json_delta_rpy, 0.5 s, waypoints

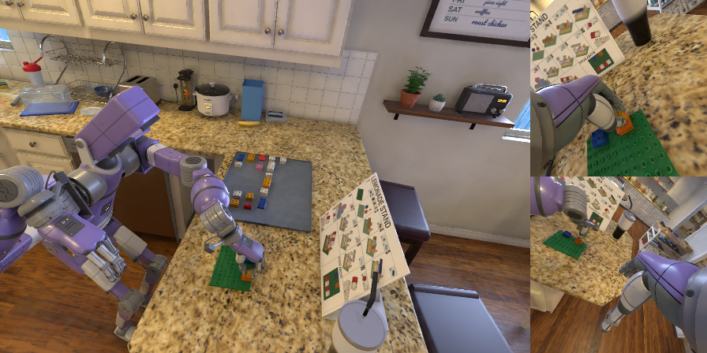R 381 -334 245, 0 0 -100, 100 0 0, 96, tips 15 -12 123, 21 106 124, 4 106 125, -13 107 122. L 677 -118 45, 1 -4 -100, -99 -15 -1, 7, tips 15 -36 124, 23 -58 125, 7 -58 125, -11 -43 55. Base. Camera 811 -610 782, -18 79 -58, 96 27 8

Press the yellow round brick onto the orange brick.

{"right": {"position": {"x": 0.6, "y": -0.2, "z": 0.2}}, "left": {"position": {"x": -21.7, "y": 59.8, "z": 28.7}, "rotation": {"roll": 0.5, "pitch": 0.7, "yaw": -0.4}, "grip": 0.00, "thumb": {"thumb_x": 1.0, "thumb_y": -17.0, "thumb_z": -6.0}, "index": {"index_x": -2.0, "index_y": 10.0, "index_z": -4.0}, "middle": {"middle_x": -0.5, "middle_y": 9.0, "middle_z": -3.9}, "ring": {"ring_x": 0.0, "ring_y": 0.0, "ring_z": -0.1}}, "base": {"forward": 0.2, "left": -0.1, "turn_left": 0.0}}
